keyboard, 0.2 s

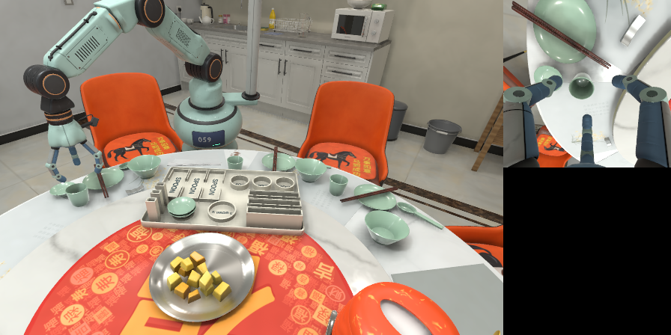R -492 452 686, 0 100 0, 56 -1 -83, 84, tips 0 -50 146, 44 25 147, -43 25 146. Base. Camera 569, 1 54 84, 100 -2 0

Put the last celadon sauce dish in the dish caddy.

> a49 f15 w16
